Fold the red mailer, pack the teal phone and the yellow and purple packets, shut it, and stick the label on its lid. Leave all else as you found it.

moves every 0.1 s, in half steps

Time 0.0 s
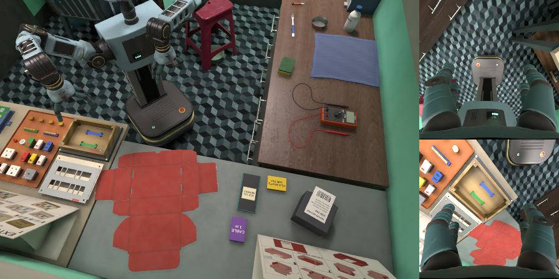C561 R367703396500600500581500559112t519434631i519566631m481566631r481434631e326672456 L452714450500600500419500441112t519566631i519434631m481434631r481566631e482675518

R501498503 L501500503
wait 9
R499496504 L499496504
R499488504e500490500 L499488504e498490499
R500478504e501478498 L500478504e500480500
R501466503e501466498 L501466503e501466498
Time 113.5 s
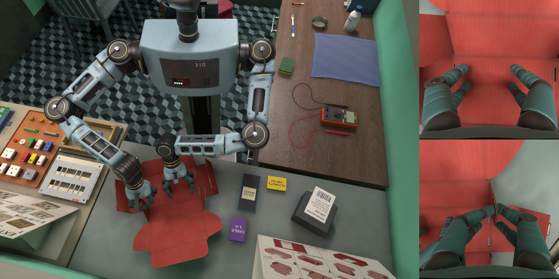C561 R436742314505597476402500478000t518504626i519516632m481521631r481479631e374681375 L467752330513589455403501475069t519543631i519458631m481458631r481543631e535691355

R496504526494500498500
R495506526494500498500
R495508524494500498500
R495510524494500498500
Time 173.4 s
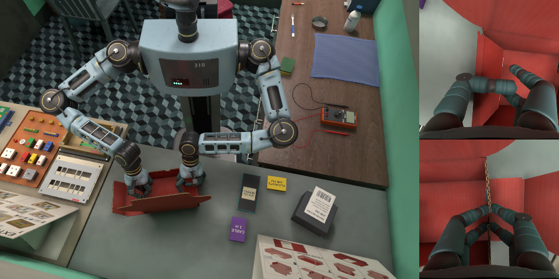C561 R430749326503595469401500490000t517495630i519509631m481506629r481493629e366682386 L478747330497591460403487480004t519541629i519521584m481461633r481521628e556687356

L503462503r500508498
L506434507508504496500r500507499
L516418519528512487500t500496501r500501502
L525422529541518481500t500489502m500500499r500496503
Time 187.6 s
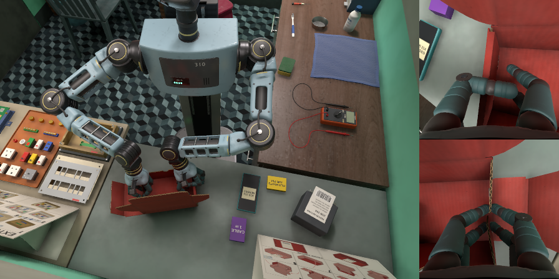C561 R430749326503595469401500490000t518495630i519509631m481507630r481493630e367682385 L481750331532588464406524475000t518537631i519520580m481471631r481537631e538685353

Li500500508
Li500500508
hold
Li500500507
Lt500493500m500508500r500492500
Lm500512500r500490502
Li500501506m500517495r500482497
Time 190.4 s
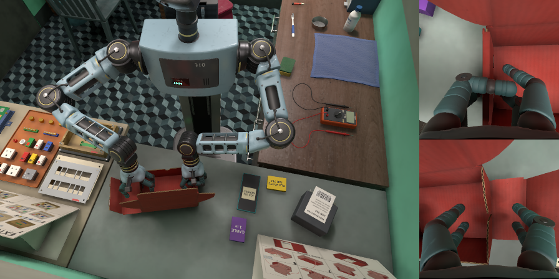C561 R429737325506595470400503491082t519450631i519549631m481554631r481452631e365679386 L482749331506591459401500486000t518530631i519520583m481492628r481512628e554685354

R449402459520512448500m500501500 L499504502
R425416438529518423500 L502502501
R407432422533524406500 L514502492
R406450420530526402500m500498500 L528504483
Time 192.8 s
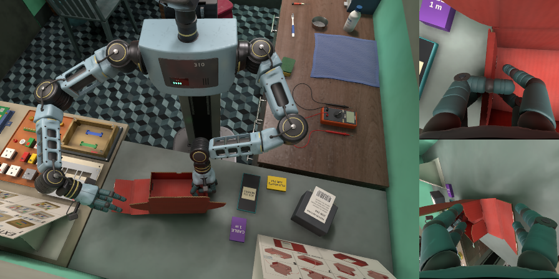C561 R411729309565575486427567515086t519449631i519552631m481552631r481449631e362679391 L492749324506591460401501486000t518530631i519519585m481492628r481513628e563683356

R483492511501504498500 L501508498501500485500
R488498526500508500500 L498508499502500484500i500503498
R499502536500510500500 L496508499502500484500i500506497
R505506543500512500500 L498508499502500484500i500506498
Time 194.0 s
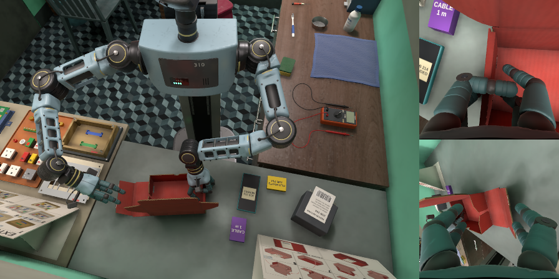C561 R409730316564574481429567521086t519449631i519552631m481551631r481449631e358676401 L491749324520590460402516486000t518530631i519521582m481492627r481513628e554682354

R502504501501500498500 Li500494506m500515491r500487495
R500532506499502491500 L504510500i500496509m500516491
R499562508496504483500 L504512500i500499508
R511578511493502478500
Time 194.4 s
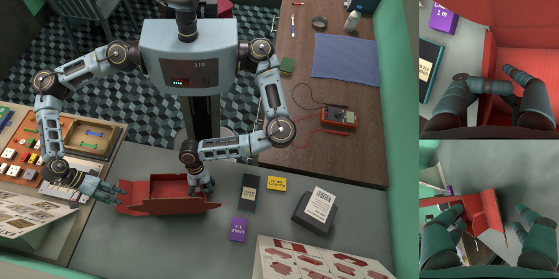C561 R409734317567571480432570521086t519449631i519552631m481551631r481449631e358677401 L491749324520590460402516486000t518530631i519518584m481491628r481512627e554682354

R527574508493502478500 Li500505501
R549552506494502483500e507522492 Li500506499
R562530504495502490500 Li500506499
R559514503496500494500 Li500506500
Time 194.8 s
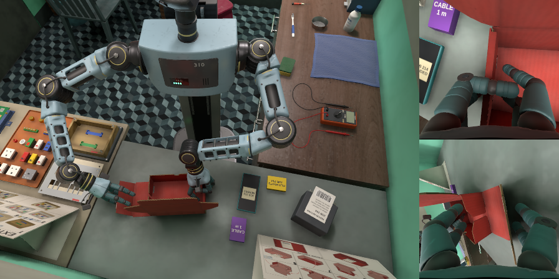C561 R416744318574563477440578519086t519449631i519552631m481551631r481449631e359681400 L491749324520590460402516486000t518530631i519522581m481493627r481513628e554683354

R545506504499500497500 Li500504502
R531502503 L502512501501500498500i500501506
R523500502m500500501
R517500500
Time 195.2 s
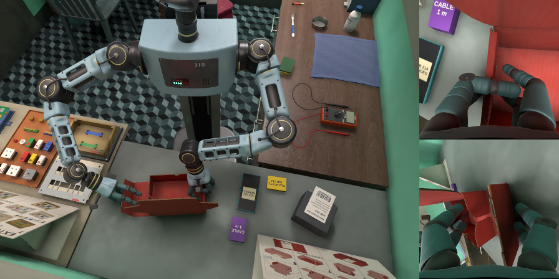C561 R422745318575562476441579519086t519449631i519552631m481555630r481449631e360682399 L491749324520590461402515486000t518530631i519524581m481493627r481514628e554683354

Rm500497501
R511490500m500495501
R510478502m500494502
R515466501m500492502
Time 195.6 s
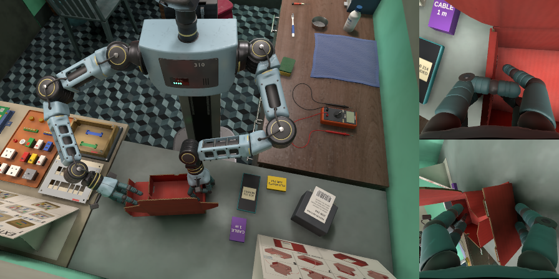C561 R423743318575562476441578519086t519449631i519552631m481557630r481449631e360682399 L491749324520590460402516486000t518530631i519524581m481493627r481514628e554683354

R519458501m500491502
R527452502m500490502
R536448501m500489502
R549446501m500488502
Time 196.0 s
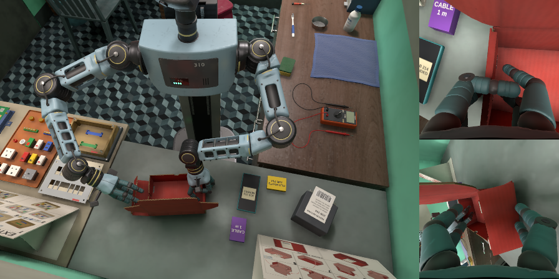C561 R426735319574563476440578519086t519449631i519552631m481556630r481449631e359679400 L491749324520590460402516486000t518530631i519524581m481493627r481513628e554683354

R552450503m500487502
R525458501m500486502
R484470498m500487502
R438486496500500496500m500491501
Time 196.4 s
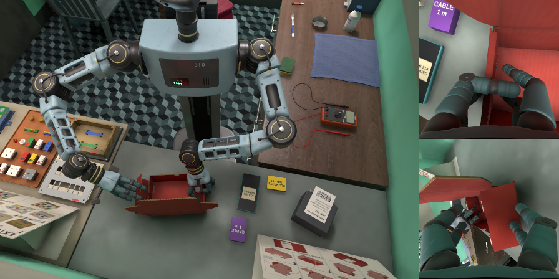C561 R428728319575562477441578519086t519449631i519552631m481546632r481449631e358678400 L491749324520590460402516486000t518530631i519524581m481493627r481514628e554683354

R405502496498500495500m500496500
R392518498498500493500m500501500
R392532498498500493500m500507499
R411554503498500493500m500508499
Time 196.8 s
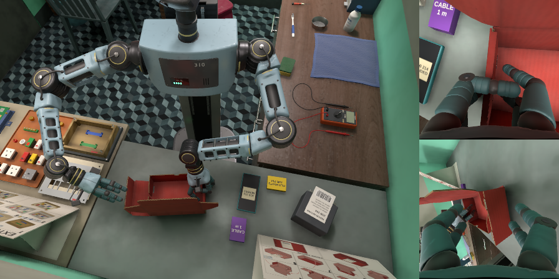C561 R413730318577560476443580518086t519449631i519552631m481545632r481449631e357677403 L491749324520590460402516486000t518530631i519524581m481493627r481513628e554683354

R436568506496500492500
R466556506
R486532503
hold
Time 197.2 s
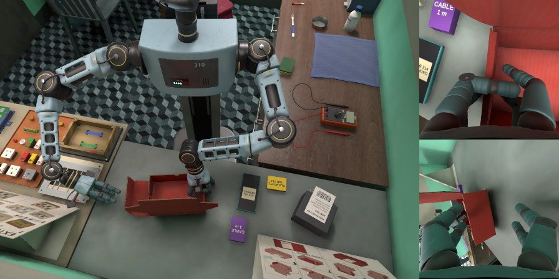C561 R404740319579556475446583517086t519449631i519552631m481551631r481449631e358680403 L491749324520590460402516486000t518530631i519524581m481493627r481513628e554683354

hold
hold
hold
Rt500518500i500486500m500485500r500516500
Ri500482501m500484501r500517501
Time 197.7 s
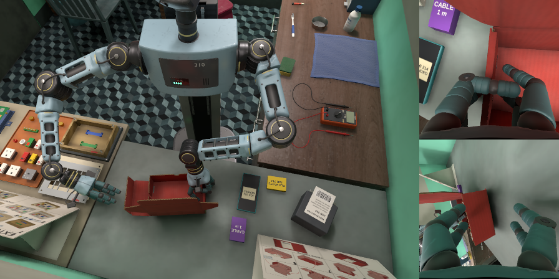C561 R404740319579556475446583517080t519453631i519549631m481548631r481452631e358680403 L491749324520590460402516486000t518530631i519524581m481493627r481513628e554683354

Rt500514500i500482500m500485500r500515500
Ri500482499
Ri500482497
Ri500482497r500502500
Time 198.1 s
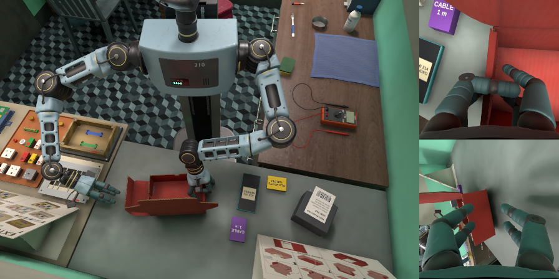C561 R404740319579556475446583517043t519467631i519526631m481534632r481466631e358680403 L491749324520590460402516486000t518530631i519524581m481493627r481513628e554683354

Ri500483495
Ri500483494
Ri500484493
Ri500485492
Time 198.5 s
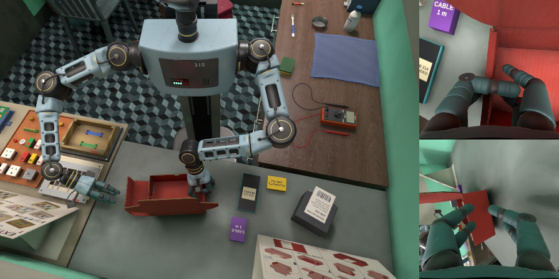C561 R404740319579556475446583517021t519467631i519504624m481534631r481467631e358680403 L491749324520590460402516486000t518530631i519524581m481493627r481513628e554683354

Ri500486491
Ri500486490
Ri500487490
Ri500488489
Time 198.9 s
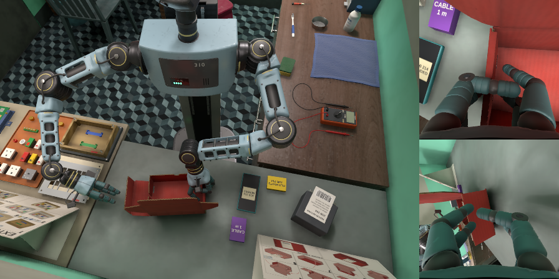C561 R404740319579556475446583517005t519467631i519488612m481534631r481467631e358680403 L491749324520590460402516486000t518530631i519524581m481493627r481513628e554683354

R506514500500500496500i500490489
R517538500497500490500i500493491
R536550501497500490500i500496492
R557542502496500492500i500498493
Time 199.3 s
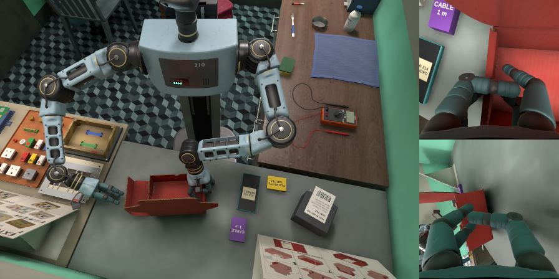C561 R408745319581552475450585516000t519467631i519480601m481534631r481467631e359683402 L491749324520590460402516486000t518530631i519524581m481493627r481513628e554683354

R573524504498500495500i500499494
R581510505i500499494
R577500505499500497500i500499494e504502491
R561492504i500499494
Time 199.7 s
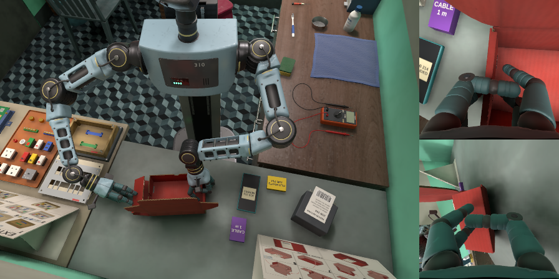C561 R420747319582550474452586515000t519467631i519478594m481534631r481467631e360686401 L491749324520590460402516486000t518530631i519524581m481493627r481513628e554683354

R547480505495496502500i500500494
R541470505488488508500i500500494
R546464509480482518500i500500494
R552462509472478530500i500501495r500500499
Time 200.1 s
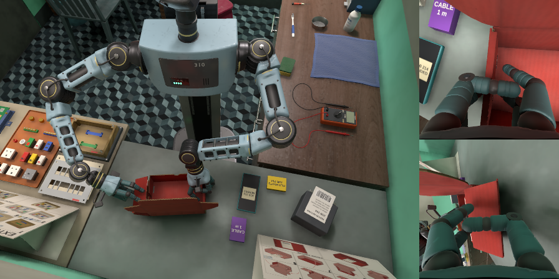C561 R426743320582553476448585508000t519467631i519478588m481534631r481467631e360684400 L491749324520590460402516486000t518530631i519524581m481493627r481513628e554683354

R557468513468476539500
R561476514466476545500m500498499
R559486514467480547500i500500499m500495499r500501500
R555494512471484549500m500493499
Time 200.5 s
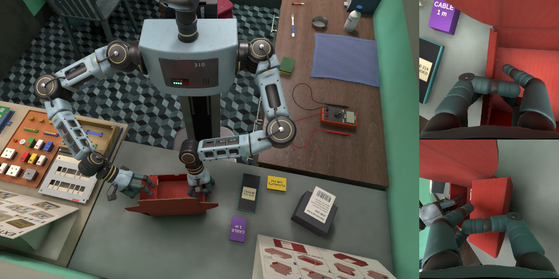C561 R437739323568569474427566482000t519467631i519479585m481534631r481467630e359680399 L491749324520590460402516486000t518530631i519524581m481493627r481513628e554683354

R546504509477494551500m500491499r500502502
R537510505483504551500m500491499
R527516502488514553500r500503502
R518522496493522557500m500495500r500504500
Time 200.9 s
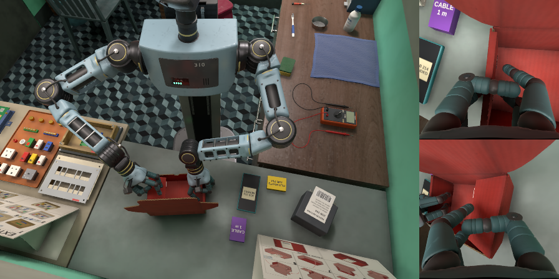C561 R442741324544583466410539478000t519467631i519479585m481530630r481468632e361679393 L491749324520590460402516486000t518530631i519524581m481493627r481513628e554683354

R507524492497524554500m500497501r500503499
R493524491496524550500m500500502r500502498
R480520490496522544500m500502502r500499497
R471520493497520542500
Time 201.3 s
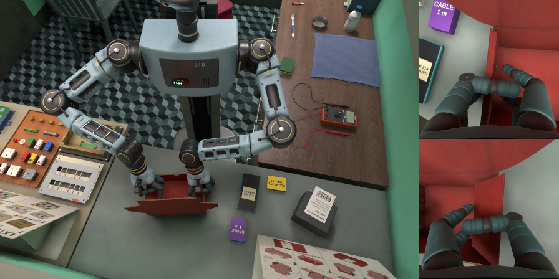C561 R440745323515591461401512490000t519467631i519479585m481531632r481467630e367682384 L491749324520590460402516486000t518530631i519524581m481493627r481514628e554683354

R472516494498516533500m500502499r500497501
R481512495r500502502
Rr500507503
Rr500509502
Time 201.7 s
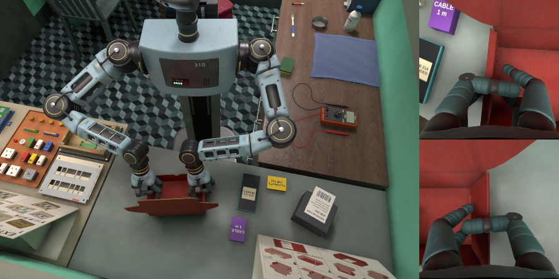C561 R437747322502591459400501495000t519467631i519479585m481532631r481463632e370683381 L491749324520590460402516486000t518530631i519524581m481493627r481514628e554683354

Rr500513501
Rr500515498
Rr500512498
Rr500506498
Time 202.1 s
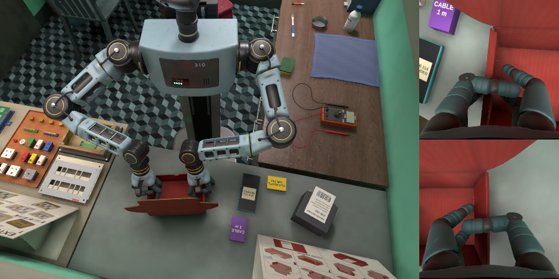C561 R437747322502591459400500496000t519467631i519479585m481532631r481469633e370684381 L491749324520590460402516486000t518530631i519524581m481493627r481514628e554683354

Rr500501498
Rt500503500m500497500r500499497
Rt500519500m500490501r500500498
Rt500517501m500483496r500500499
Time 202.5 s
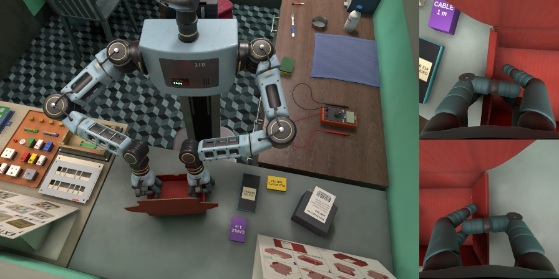C561 R437747322502591459400500496000t519473632i519479585m481529631r481465631e370684381 L491749324520590460402516486000t518530631i519524581m481493627r481514628e554683354

Rt500517500m500483496r500511501
Rt500518499m500483495
Rt500520497m500484494
Rm500485493r500505500
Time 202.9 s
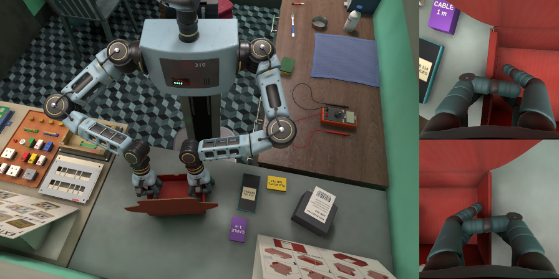C561 R438746322503591459400500495000t519482635i519479585m481510627r481474632e370684381 L491749324520590461402515486000t518530631i519524581m481493627r481514628e554683354

Rm500485492r500505500
Rm500485492r500506500
Rr500507500
Rt500516495
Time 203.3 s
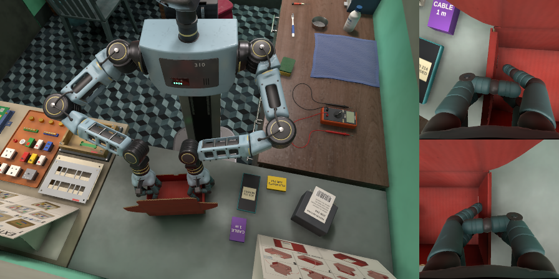C561 R437747322503591459400500494000t519482635i519479585m481509626r481476632e370684381 L491749324520590461402515486000t518530631i519524581m481493627r481514628e554683354

Rr500505499
hold
hold
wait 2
R498504499501506509500
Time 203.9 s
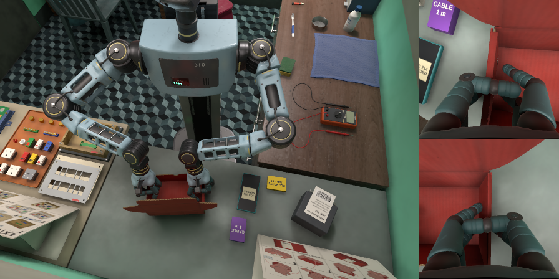C561 R437747322503591459400500494000t518483635i519479585m481509626r481477632e370684381 L491749324520590461402515486000t518530631i519524581m481494627r481514628e554683354

R500504500501510515500
R500506500499512521500
R501506498499512521500
R501504498499512519500
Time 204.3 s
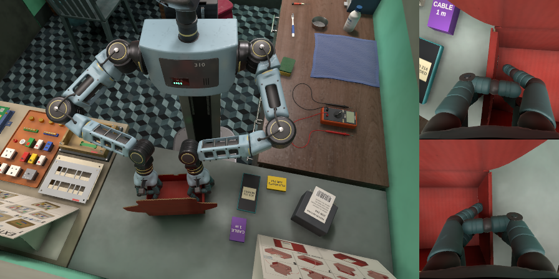C561 R437747322493591459400491498000t518483635i519479585m481509626r481478632e373685377 L491749324520590461402515486000t518530631i519524581m481494627r481514628e554683354

R501504498501510515500
R500504500500508511500
R498504499
hold
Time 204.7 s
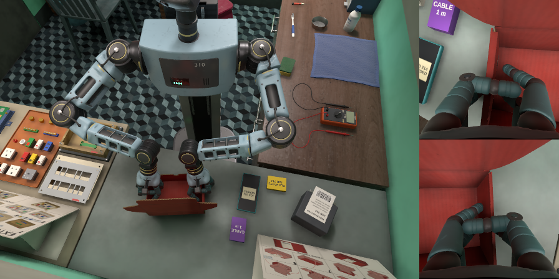C561 R437747322485590459401484501000t518483635i519479585m481510627r481478632e376685375 L491749324520590461402515486000t518530631i519524581m481494627r481514628e554683354

hold
R498508499500506506500
R498510499500508511500
R501512498500510513500
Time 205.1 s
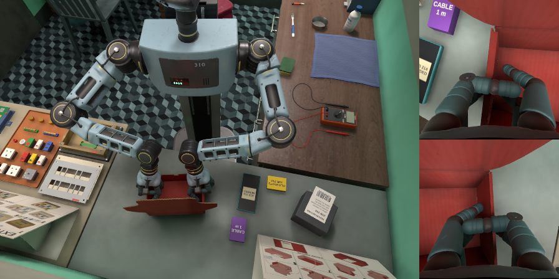C561 R437747322483589459402482502000t518484635i519479585m481510627r481479632e377686374 L491749324520590461402515486000t518530631i519524581m481494627r481514628e554683354

R498514499501510513500
R498516499500508511500
R498518499501508509500
R498518499r500503500
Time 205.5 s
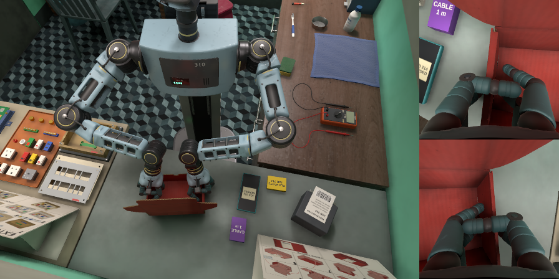C561 R438748322476588459403476505000t519486634i519479585m481511627r481480632e380687372 L491749324520590461402515486000t518530631i519524581m481494627r481514628e554683354

R496518499t500512497r500505500
R496518499t500511497m500483491
R496518499t500510497
R498518499
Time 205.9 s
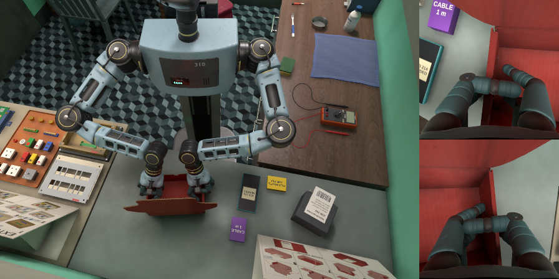C561 R438748322475588459403475505000t519487633i519479585m481511627r481484632e381687371 L491749324520590461402515486000t518530631i519524581m481494627r481514628e554683354

R498518499r500504499
Ri500498500r500506499
Rr500507499
Ri500497501
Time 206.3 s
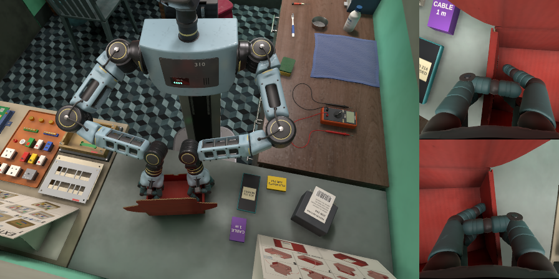C561 R437748322475587459403475506000t519488633i519479584m481510627r481486632e381687371 L491749324520590461402515486000t518530631i519524581m481494627r481514628e554683354

Rr500506499
Ri500497502
hold
R498518499t500484500i500500501m500508499r500490500
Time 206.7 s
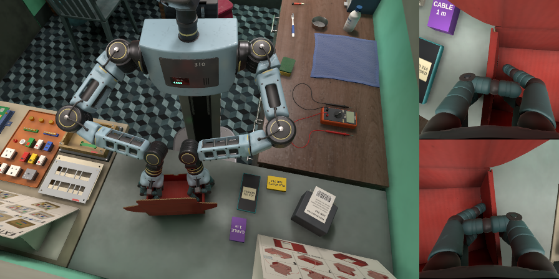C561 R437748322474587459403475506000t519488633i519479584m481510627r481487632e381687371 L491749324520590461402515486000t518530631i519524581m481494627r481514628e554683354

Rt500487498m500507498r500492499
Rt500488497m500507498r500493498
Rt500484498i500501506m500508499r500493498
Rt500489501i500501509m500511501r500491499
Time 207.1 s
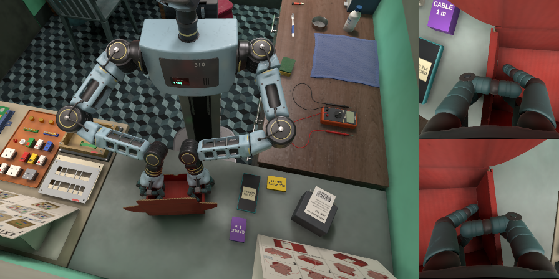C561 R437749322474588459403475507000t519472631i519479581m481518625r481478631e381687371 L491749324520590461402515486000t518530631i519524581m481494627r481514628e554683354

Rt500494501i500502509r500489500
Ri500502509r500494501
Ri500502509r500498501
Rr500501501
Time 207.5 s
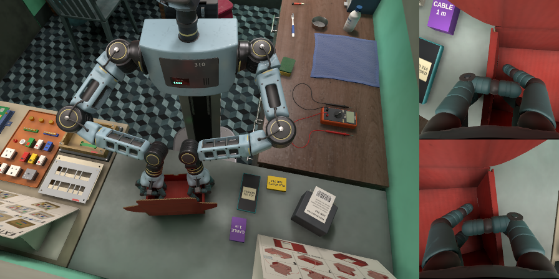C561 R438749322474588459404475507000t519465632i519480583m481527626r481470632e382687371 L491749324520590461402515486000t518530631i519524581m481494627r481514628e554683354

Ri500501508
Ri500500507
hold
Ri500499506
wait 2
R498518499
R498520499i500500507
R498524499
R500526500i500501508
hold
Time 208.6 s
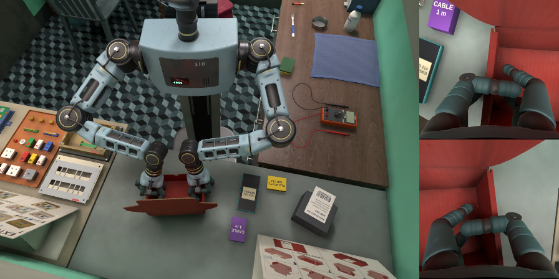C561 R437749322474587459403475507000t519465632i519479582m481527626r481470632e381687371 L491749324520590461402515486000t518530631i519524581m481494627r481514628e554683354

Ri500502509
Ri500502509
hold
Ri500501508
hold
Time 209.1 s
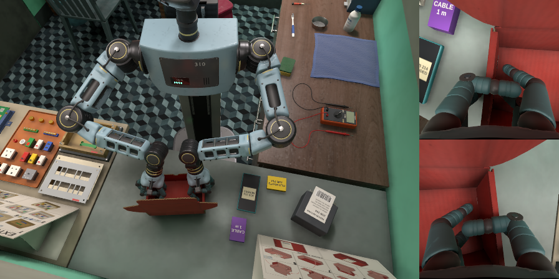C561 R438749322474587459403475507000t519465632i519480581m481527626r481470632e382688371 L491749324520590461402515486000t518530631i519524581m481494627r481514628e554683354

Ri500500506
R496520500i500499506
R496508500503498497500i500498505
R496500500502498494500i500498504
R496492499501496492500i500498505
R498490499501496492500i500500507
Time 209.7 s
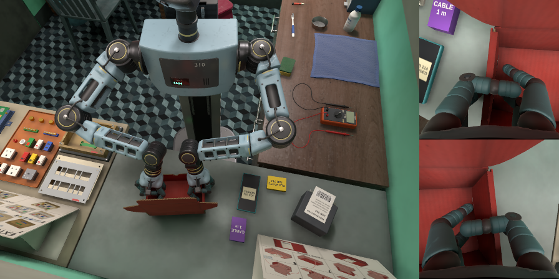C561 R437749322477588459403477506000t519465632i519478582m481527626r481470632e380687372 L491749324520590461402515486000t518530631i519524581m481494627r481514628e554683354

Ri500501508
Ri500502504r500502500
Ri500501499r500503501
Ri500500496r500505501
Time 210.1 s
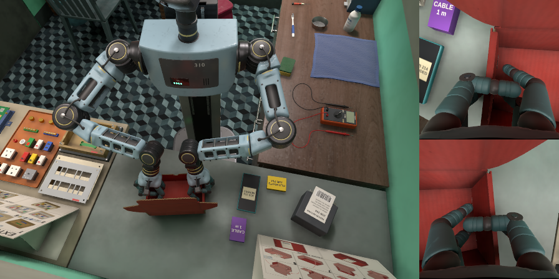C561 R437748322480589459402480505000t519465632i519479588m481527626r481469632e379686373 L491749324520590460402515486000t518530631i519524581m481494627r481514628e554683354

Rr500506500
Rr500506500
Rr500505499
R500502500r500503498
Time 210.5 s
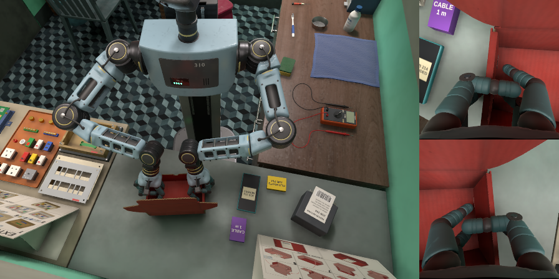C561 R437748322480589459402480505000t519465632i519479585m481527626r481473633e379686373 L491749324520590460402515486000t518530631i519524581m481494627r481514628e554683354

R497502501r500501497
Rr500498497
Rr500496498
Rr500496500
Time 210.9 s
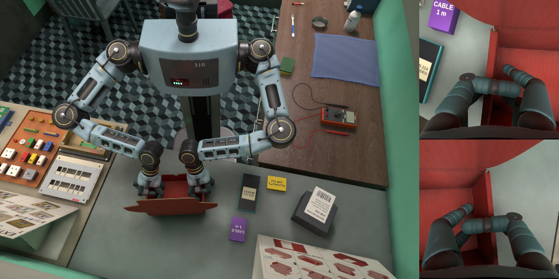C561 R437748322480589459402480505000t519465632i519479585m481527626r481470630e378686373 L491749324520590460402516486000t518530631i519524581m481494627r481514628e554683354

Rr500497502
Rr500503502
Rr500507502
Rt500511499m500493503r500501501
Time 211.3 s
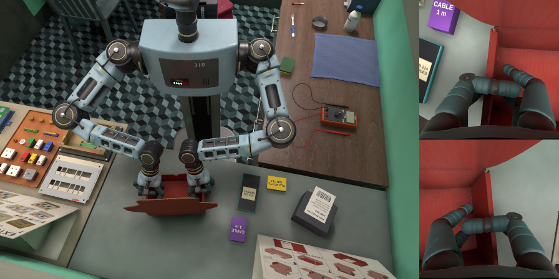C561 R437748322480589460402480505000t519465632i519479585m481527626r481469632e378686373 L491749324520590460402516486000t518530631i519524581m481494627r481514628e554683354

Rt500519501r500498500
Rt500519500m500488499r500508499
Rt500519498m500486496r500513499
Rt499521495m500486496
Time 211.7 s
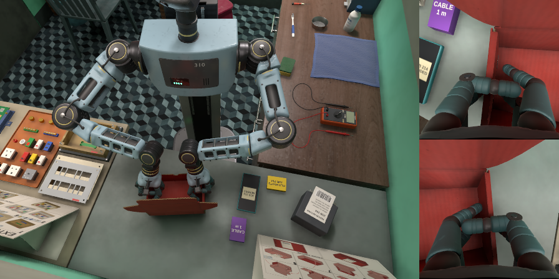C561 R437748322480589460402480504000t519484633i519479585m481515626r481475632e378686373 L491749324520590460402515486000t518530631i519524581m481494627r481514628e554683354

Rt499522493m500487496
Rt499523490m500488496
Rt500525488i500500499m500487495r500502500
Rt501527485
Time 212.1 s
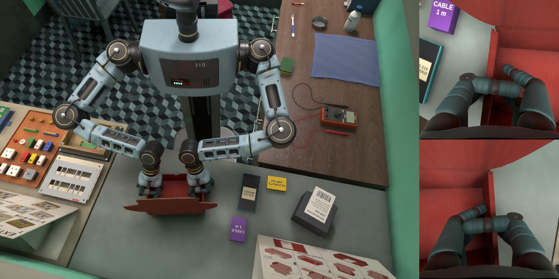C561 R437748322480589460402480503000t518490632i519480585m481510626r481482632e379686373 L491749324520590461402515486000t518530631i519524581m481494627r481514628e554683354

Rt501527483
Rt501527483i500499499
Rt501527483i500498499
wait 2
R495500496497506501500
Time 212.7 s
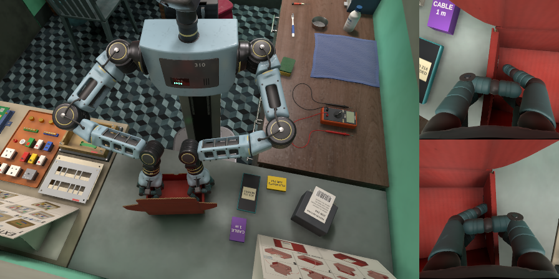C561 R438748323480589460402479502000t519492631i519480585m481511627r481482632e379686373 L491749324520590461402515486000t518530631i519524581m481494627r481515628e554683354

R495502496499506504500
R495504496497508507500
R494506498496508509500
R494508498497508507500
